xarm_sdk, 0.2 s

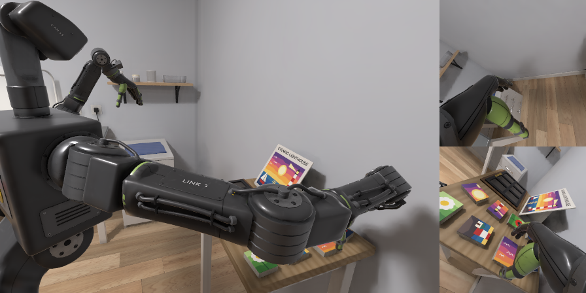R 451 -552 48, 0 -1 -100, 52 86 0, 79, tips 15 0 124, 24 94 125, 6 94 125, -10 40 66, -21 39 60. L 476 348 306, 0 0 -100, -100 0 0, 96, tips 15 12 123, 21 -106 124, 4 -106 125, -13 -107 122, -28 -104 102. Base. Camera -131 -610 447, 78 55 -30, 59 -81 3
right.set_servo_cartesian([451.1, -551.9, 47.6, -179.7, 0.3, 148.8])
right.set_gripper_position(703)
right.move_thumb(15.1, -0.4, 124.3)
right.move_index(23.6, 94.0, 125.1)
right.move_middle(6.0, 93.9, 125.4)
right.move_ring(-10.1, 40.3, 66.3)
right.move_little(-21.5, 39.0, 59.8)
left.set_servo_cartesian([475.6, 348.1, 306.3, 179.9, 0.0, -90.0])
left.set_gripper_position(850)
left.move_thumb(15.0, 12.0, 123.1)
left.move_index(21.1, -105.7, 124.2)
left.move_middle(4.0, -106.2, 125.3)
left.move_ring(-12.6, -106.9, 121.5)
left.move_little(-28.2, -104.4, 102.2)
base.move(0.0, 0.0, 0.0)

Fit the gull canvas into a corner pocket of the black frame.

right.set_servo_cartesian([455.1, -550.9, 43.8, -179.7, 0.3, 148.9])
right.move_thumb(15.2, -0.8, 124.9)
right.move_index(23.5, 93.7, 125.9)
right.move_middle(6.0, 94.0, 125.4)
right.move_ring(-10.1, 40.4, 66.3)
right.move_little(-21.2, 39.0, 59.9)
left.set_servo_cartesian([475.7, 347.8, 306.2, 180.0, -0.1, -90.0])
base.move(0.0, 0.1, 0.0)
